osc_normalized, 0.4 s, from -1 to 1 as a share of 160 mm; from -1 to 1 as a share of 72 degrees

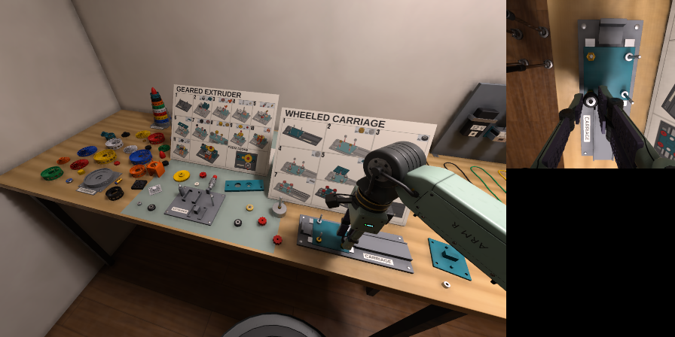R 553 -150 59, 0 0 -100, 100 -2 0, 22. Base. Camera 238 20 521, 73 18 -65, 24 -97 0

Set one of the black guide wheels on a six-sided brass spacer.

[-0.001, 0.002, -0.059, 0.000, 0.000, -0.007, 0.72, 0.000, 0.000, 0.000]
